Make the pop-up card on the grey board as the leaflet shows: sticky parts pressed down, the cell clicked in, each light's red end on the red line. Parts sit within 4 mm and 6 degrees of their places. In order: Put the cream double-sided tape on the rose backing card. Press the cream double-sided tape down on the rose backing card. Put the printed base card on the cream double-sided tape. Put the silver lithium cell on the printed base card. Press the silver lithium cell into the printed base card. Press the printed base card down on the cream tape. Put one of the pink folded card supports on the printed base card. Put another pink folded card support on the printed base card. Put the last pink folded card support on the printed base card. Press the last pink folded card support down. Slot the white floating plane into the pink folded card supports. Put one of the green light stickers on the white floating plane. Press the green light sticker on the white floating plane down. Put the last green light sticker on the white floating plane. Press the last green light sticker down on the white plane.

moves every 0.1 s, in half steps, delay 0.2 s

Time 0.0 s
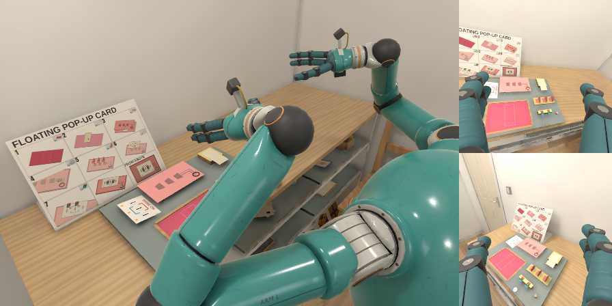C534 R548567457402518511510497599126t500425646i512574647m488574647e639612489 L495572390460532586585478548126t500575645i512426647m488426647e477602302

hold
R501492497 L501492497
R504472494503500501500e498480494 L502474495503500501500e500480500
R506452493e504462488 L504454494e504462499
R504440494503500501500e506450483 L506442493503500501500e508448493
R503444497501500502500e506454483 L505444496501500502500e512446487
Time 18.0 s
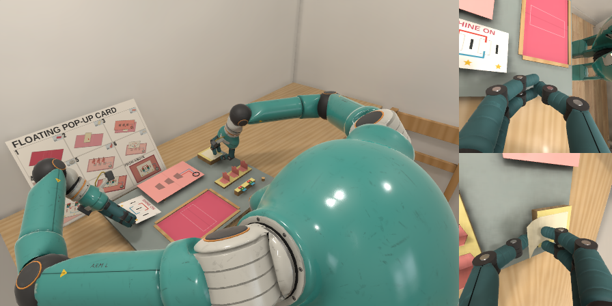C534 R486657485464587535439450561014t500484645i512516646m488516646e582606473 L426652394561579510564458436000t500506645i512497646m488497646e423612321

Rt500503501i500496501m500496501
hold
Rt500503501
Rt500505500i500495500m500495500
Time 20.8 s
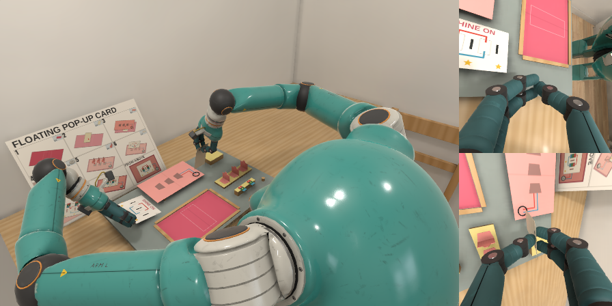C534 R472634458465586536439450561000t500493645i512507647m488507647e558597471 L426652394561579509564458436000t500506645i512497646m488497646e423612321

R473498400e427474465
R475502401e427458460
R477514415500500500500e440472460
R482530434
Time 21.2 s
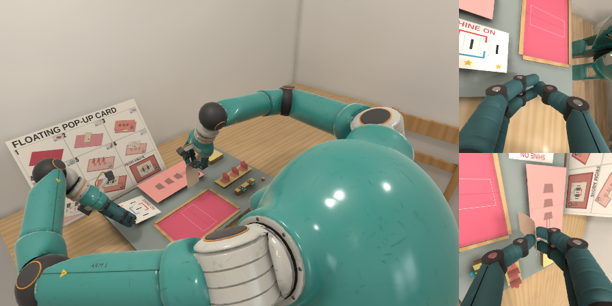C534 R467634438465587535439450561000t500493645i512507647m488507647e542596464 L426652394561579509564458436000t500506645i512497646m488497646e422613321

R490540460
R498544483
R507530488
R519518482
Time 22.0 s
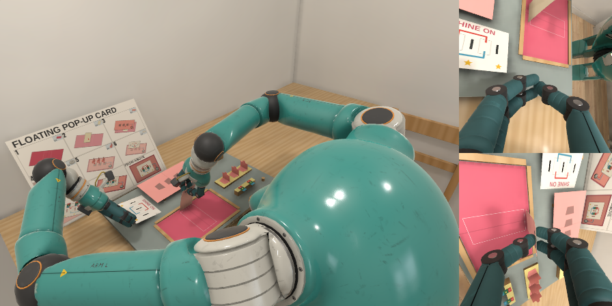C534 R466645417465587535439450561000t500493645i512507647m488507647e532597456 L426652394561579510564458436000t500506645i512497646m488497646e422612321

R522526481500500500500
R516526485
R510516490
R504506495
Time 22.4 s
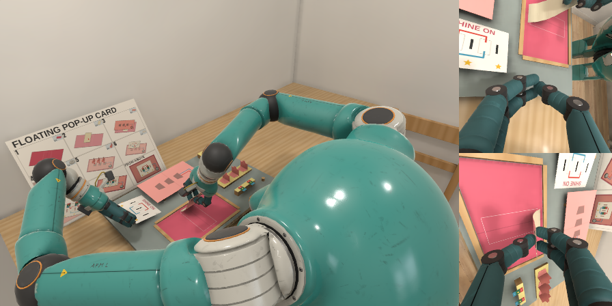C534 R470650412465587536439450561000t500493645i512507647m488507647e531597455 L426652394561579509564458436000t500506645i512497646m488497646e423612321

hold
hold
R504500495500498500500
R510500490e496486499 L503500502500502500500
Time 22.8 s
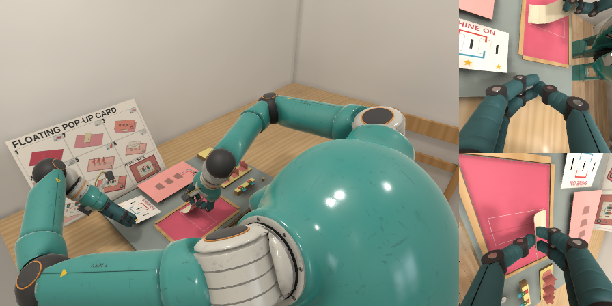C534 R472652411465587536439450561000t500493645i512507647m488507647e530599454 L426652394561579510564458436000t500506645i512497646m488497646e423612321

R511508488e494484498 L521502516498508499500
R510518490e494492498 L540504530498516499500
R510524490e495504496 L553506543497520498500
R509526492 L561508549495522496500e515496564
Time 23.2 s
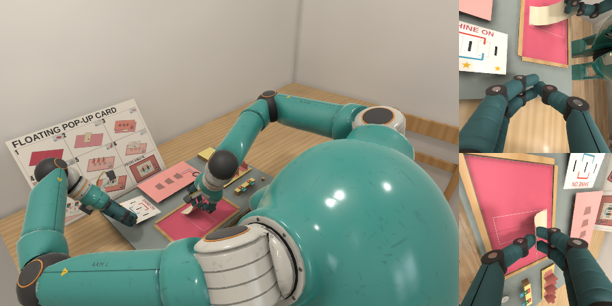C534 R473653409465587535438450561000t500493645i512507647m488507647e530597454 L428653395562578508563457435000t500506645i512497646m488497646e423613323

R509526492 L561508549497522498500e515488564
R509526492 L559510545498518499500e518494559
R509524492 L554510541498514499500
R506522492499500502500 L550510540498510499500
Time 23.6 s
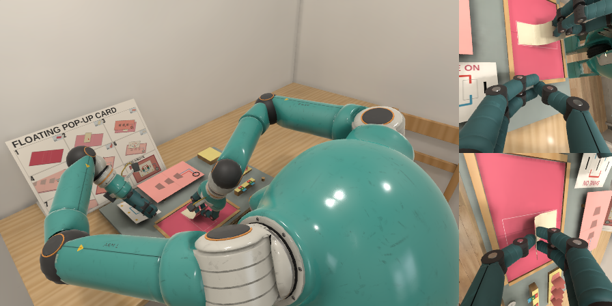C534 R475658407465587535438450561000t500493645i512507647m488507647e529599453 L441654404563577496551454427000t500506645i512497646m488497646e426612336

R505514496 L547514538
L543514535
R500500500 L540514533
L540514533
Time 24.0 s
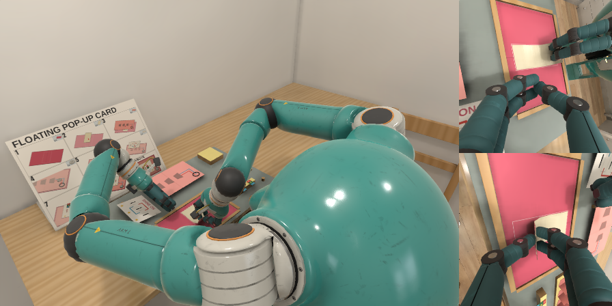C534 R477663406465587535439450561000t500493645i512507647m488507647e529602452 L452657413564576490544453424000t500506645i512497646m488497646e431613346

L537512531
L532510527
L520506517
hold
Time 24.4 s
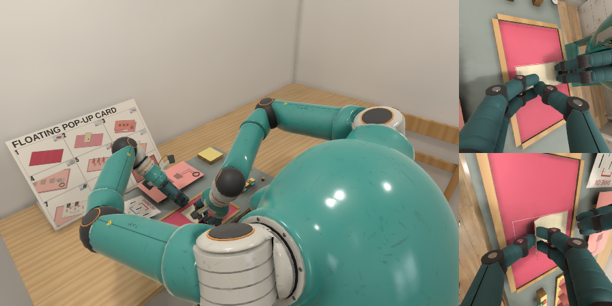C534 R477663406465587535439450561000t500493645i512507647m488507647e529602452 L461659420564577490544453424000t500506645i512497646m488497646e435615352

L500500500
hold
hold
L503510500500502500500
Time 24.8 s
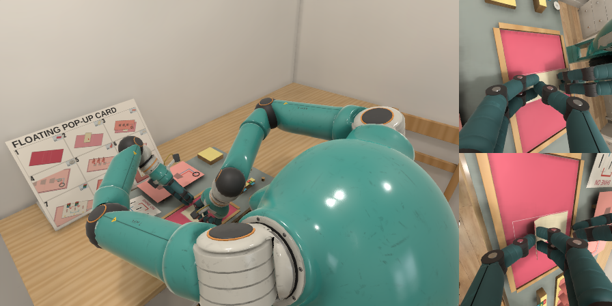C534 R477663406465587535439450561000t500493645i512507647m488507647e529602452 L463660422563577490545453424000t500506645i512497646m488497646e436615354

L507520498
L508524499
L507522498
L504522498501500498500
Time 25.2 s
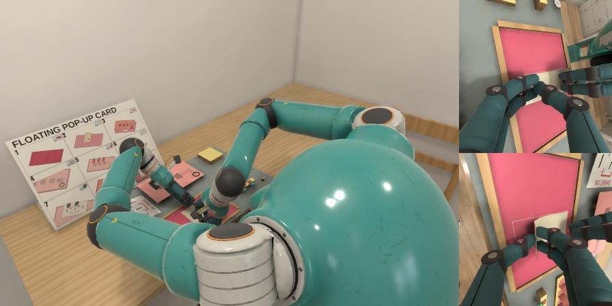C534 R477663406465587535439450561000t500493645i512507647m488507647e529602452 L464662422563577489544453423000t500506645i512497646m488497646e437616354

L504520498
L506512495
L510508490
L510508487t500497499
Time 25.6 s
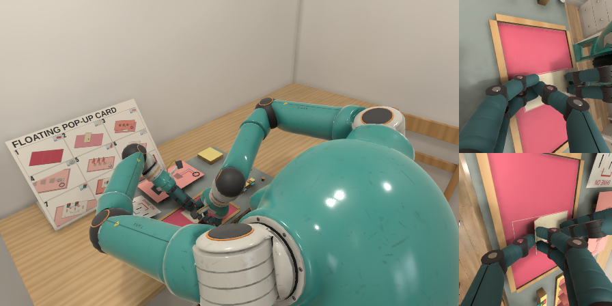C534 R477663406465587535439450561000t500493646i512507647m488507647e529602452 L465666422564576490544453423000t500506645i512497646m488499645e437618354

L508508489
L506508492
Rt500503499i500497499m500497499 Lt500497499m500499501
Rt500501500i500499500m500499500
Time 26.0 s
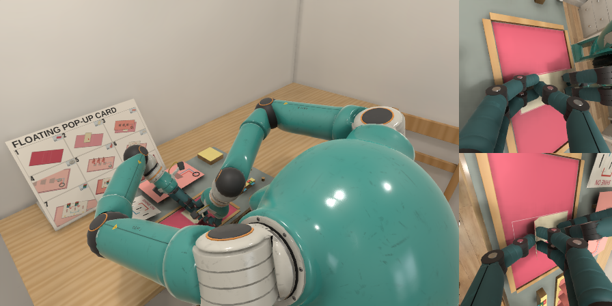C534 R477663406465587535439450561000t500493646i512507647m488507647e529602452 L466667421564576490544454423000t500506645i512497646m488499645e437619352

Rt500499500i500501500m500501500 Lt500498499m500498501
Rt500498500i500502500m500502500
Rt500496500i500504500m500504500
Rt500495500i500505500m500505500
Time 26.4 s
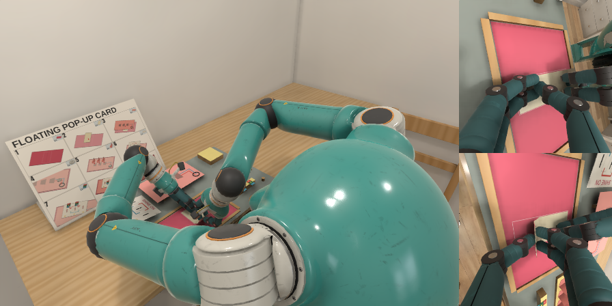C534 R477663406465587535439450561000t500492646i512507647m488507647e529602452 L467667420564576490544453423000t500507645i512497646m488500645e437619352

Rt500491500i500507500m500508500 L502506497
Rt500492499m500506499
Rt500493499
Rt500495499
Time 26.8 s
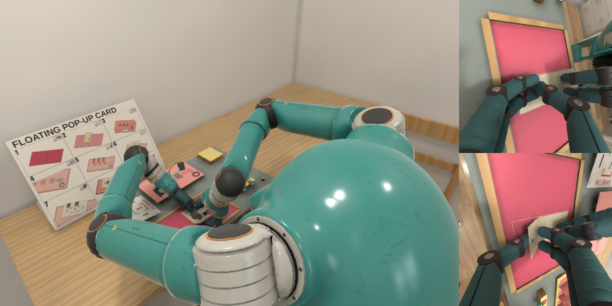C534 R477663406465587535439450561008t500487646i512512647m488512647e529602452 L467667420564576490544453423000t500507645i512497646m488499644e437619352

Lt500498499
Ri500500499
Rt500499500 Lm500497501
Rt500502500
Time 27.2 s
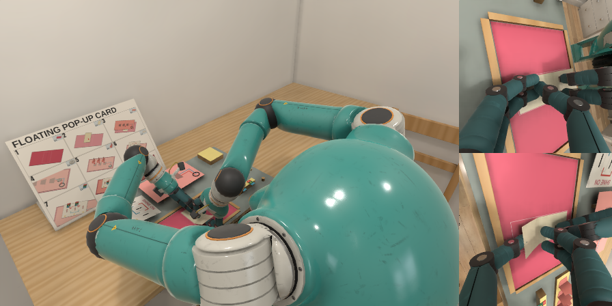C534 R476663406464587535439450561018t500481645i512515647m488516646e529602452 L467667420564576490544453423000t500507645i512497646m488499644e436619352

Rt500504500
Rt500501500i500501500
R502498497t500501500i500502500m500501500 L502506497
R506498495
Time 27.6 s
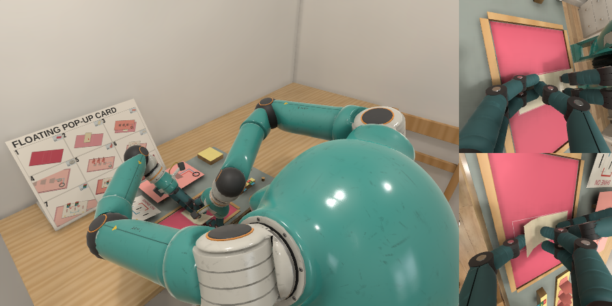C534 R477663406465587535439450561018t500481645i512515646m488516646e529602452 L467667420564576490544453423000t500507645i512497646m488499644e437619352

R508498493 Lt500499499
R508496493 L504508495
R516490489 L510508490
R526482489e493476500 L515506486
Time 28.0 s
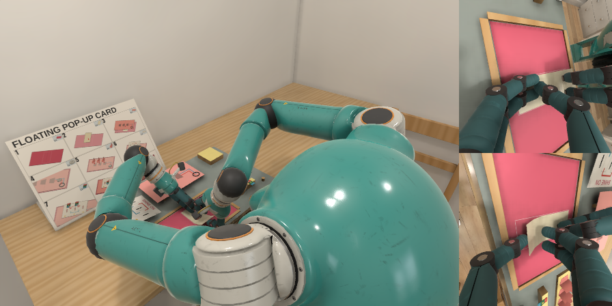C534 R478662405465587535439450561018t500482645i512517646m488517646e529602452 L467667420564576490544453423000t500507645i512497646m488499644e436619352

R537468511e508450519 L518506483500494500500
R544458538497502500500 L520506480502490501500
R547458558488512503500 L520508477502488501500
R545466567477524508500 L520508480500488500500
